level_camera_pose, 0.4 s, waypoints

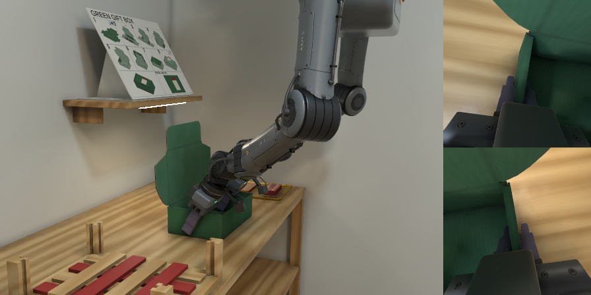R 9 415 1427, -44 86 25, 39 -8 92, 16. L -82 415 1203, -46 87 18, 39 1 92, 13. Base. Camera 1241, 0 16 99, 100 -1 0
R502604607456586525539492592016 L480604551454587518539501592013 B500500500

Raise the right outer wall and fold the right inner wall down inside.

R502606607456586525539493592036 L479606550452587514539507592034
